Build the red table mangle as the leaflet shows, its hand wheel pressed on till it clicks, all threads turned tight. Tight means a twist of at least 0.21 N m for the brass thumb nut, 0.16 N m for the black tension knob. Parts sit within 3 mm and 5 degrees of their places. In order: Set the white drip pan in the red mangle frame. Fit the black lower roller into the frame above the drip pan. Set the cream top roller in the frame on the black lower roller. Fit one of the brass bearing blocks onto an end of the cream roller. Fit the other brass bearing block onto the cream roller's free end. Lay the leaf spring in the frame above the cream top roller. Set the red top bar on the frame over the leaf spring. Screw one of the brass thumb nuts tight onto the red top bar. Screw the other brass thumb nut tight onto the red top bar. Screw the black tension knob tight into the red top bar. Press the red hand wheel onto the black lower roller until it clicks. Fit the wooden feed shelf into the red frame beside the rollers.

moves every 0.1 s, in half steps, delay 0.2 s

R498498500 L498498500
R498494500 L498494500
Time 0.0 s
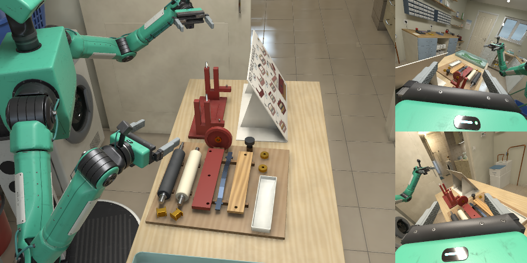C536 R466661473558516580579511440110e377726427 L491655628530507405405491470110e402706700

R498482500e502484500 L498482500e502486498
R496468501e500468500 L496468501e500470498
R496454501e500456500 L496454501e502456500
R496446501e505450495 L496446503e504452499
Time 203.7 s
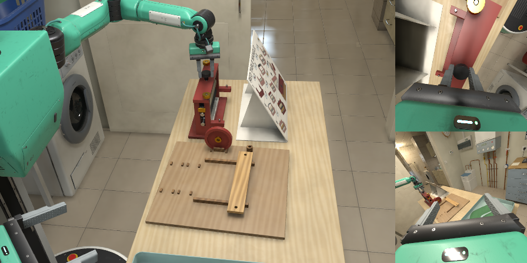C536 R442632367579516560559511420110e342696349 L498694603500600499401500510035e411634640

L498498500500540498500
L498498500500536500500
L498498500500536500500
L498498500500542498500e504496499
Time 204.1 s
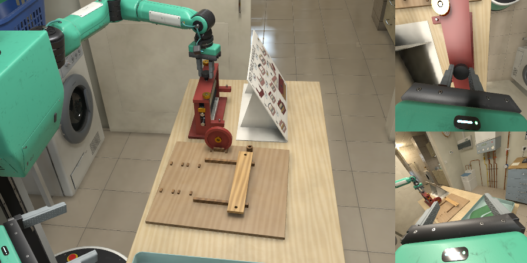C536 R442632367579516560559511420110e342696349 L498694603500600499412501548035e411634640

L498498500500566500500
L498498500500592500500
L498498500500606498500
L498498500500606498500
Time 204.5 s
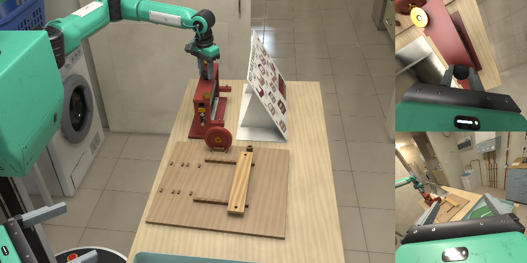C536 R442632367579516560559511420110e342696349 L498694603500600499438501579035e412634640

L498498500500582500500
L498498500500552500511
L498498500500510498500
L498498498500474498500
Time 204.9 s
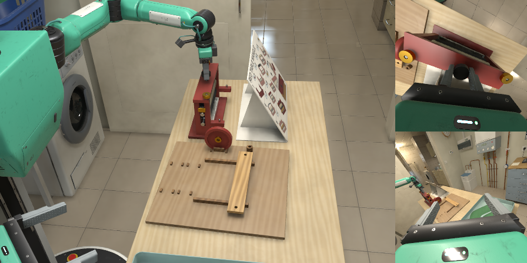C536 R442632367579516560559511420110e342696349 L498694603500600500500500600035e412634640

L496498499500434500500e502492502
L498498500500404500500
L498498500500388500500
L498500498500388500500
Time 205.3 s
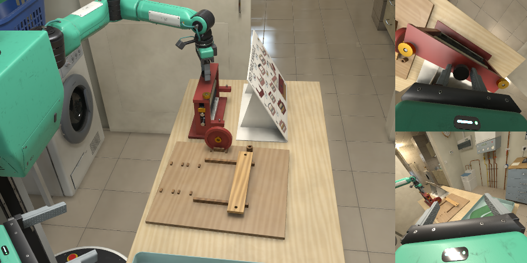C536 R442632367579516560559511420110e342696349 L497695603501600500472500596046e411633640

L498498500500388500500
L498498500500388500500
L498498500500388498500
L498498500500386498500
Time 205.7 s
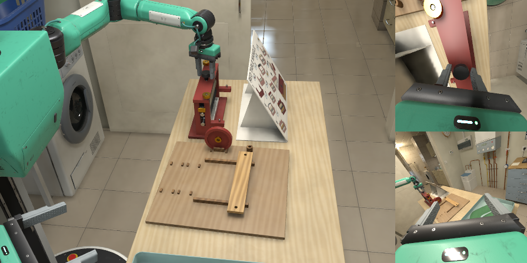C536 R442632367579516560559511420110e342696349 L498695603500600500411500546046e412633640

L498498500498388500500
L498498498498388500500
L498498498500388500500e502492502
L496498501500388500500
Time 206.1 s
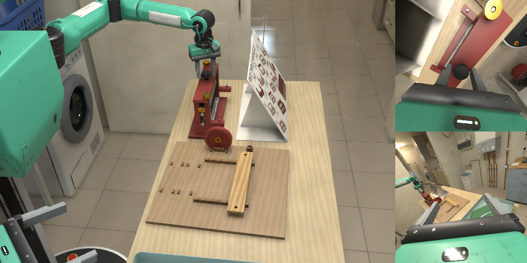C536 R442632367579516560559511420110e342696349 L498695603500600499406500466046e411634640

L498496500500386498500
L498500500500388500500
L498498500500388500500
L498498500500388500500
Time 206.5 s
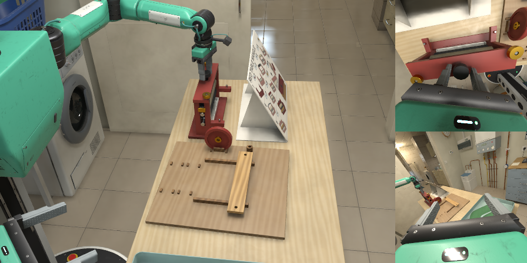C536 R442632367579516560559511420110e342696349 L497694603501600499460500408046e411633640

L498498498500388500500
L498498498500388500500
L498498500500388500500
L498498500500386500500
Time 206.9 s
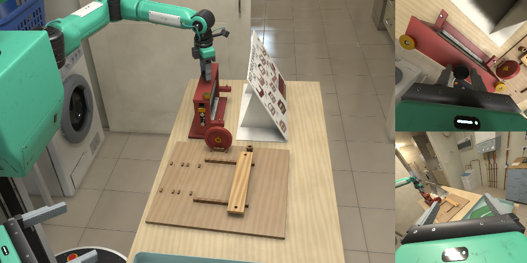C536 R442632367579516560559511420110e342696349 L497695603501600499539499408046e411634640

L498498500500388500500
L498498500500388500500e504496499
L498498500500388500500
L498498500500388500500
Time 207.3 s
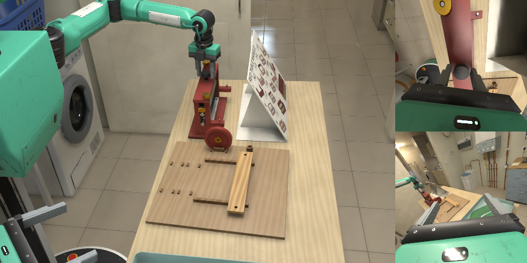C536 R442632367579516560559511420110e342696349 L497695603501600500594499465046e411634640

L498500498500386500500
L498498498500390500500
L498498500500416500500
L498498500500446500500
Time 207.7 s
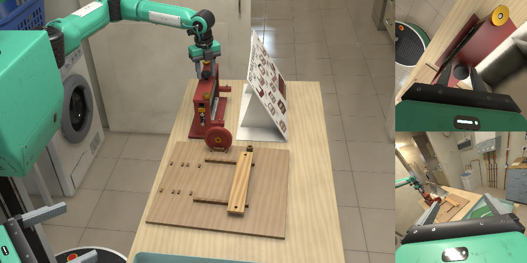C536 R442632367579516560559511420110e342696349 L498695603501600500589500545046e411634640

L498498500500474500500
hold
hold
L498498500500516500478
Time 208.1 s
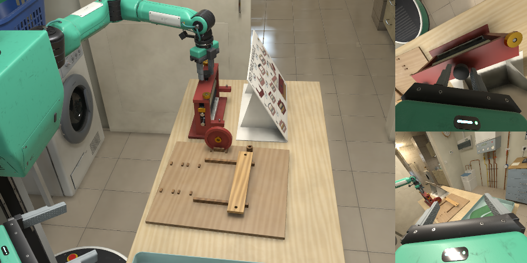C536 R442632367579516560559511420110e342696349 L498695603500600500569500572046e412634640

L498498500500538500500
L498498498500570500500
L498498498500596500500e502492502
L498498498500610500500
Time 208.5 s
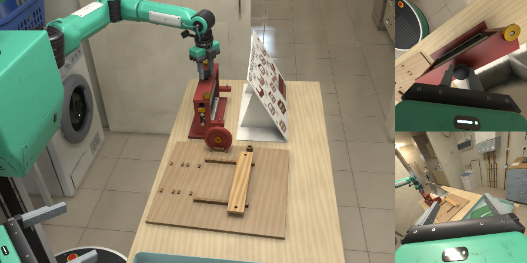C536 R442632367579516560559511420110e342696349 L498695603500600500581500558034e412634640

L498498498500614500500
L496498499500614500500
L496498499500614500500
L496498499500614500500
